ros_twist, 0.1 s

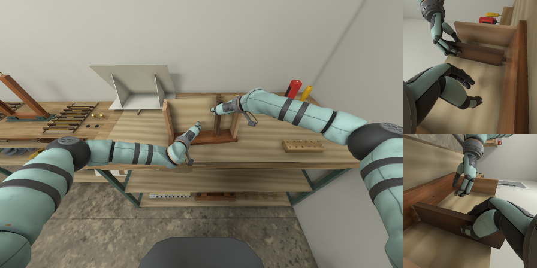R 628 -81 184, 71 9 -70, -11 99 2, 9, tips 13 30 104, 18 50 105, 3 51 105. L 598 31 100, 82 -1 -57, -44 62 -65, 30, tips 13 -18 104, 18 -60 106, 4 -60 106. Base. Head 0 42. Camera 119 -1 579, 69 0 -73, 0 -100 0

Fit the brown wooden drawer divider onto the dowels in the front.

right_twist: {linear: {x: 0.007, y: -0.003, z: 0.003}, angular: {x: 0.00, y: 0.01, z: 0.07}}
right_gripper: {position: 0.000}
right_thumb: {thumb_x: 0.000, thumb_y: 0.000, thumb_z: 0.000}
right_index: {index_x: 0.000, index_y: 0.000, index_z: 0.000}
right_middle: {middle_x: 0.000, middle_y: 0.000, middle_z: 0.000}
left_twist: {linear: {x: 0.000, y: 0.000, z: 0.000}, angular: {x: 0.00, y: 0.00, z: 0.00}}
left_gripper: {position: 0.029}
left_thumb: {thumb_x: 0.000, thumb_y: 0.000, thumb_z: 0.000}
left_index: {index_x: 0.000, index_y: 0.000, index_z: 0.000}
left_middle: {middle_x: 0.000, middle_y: 0.000, middle_z: 0.000}
cmd_vel: {linear: {x: 0.000, y: 0.000}, angular: {z: 0.00}}
head: {pan: 0.00, tilt: 0.00}
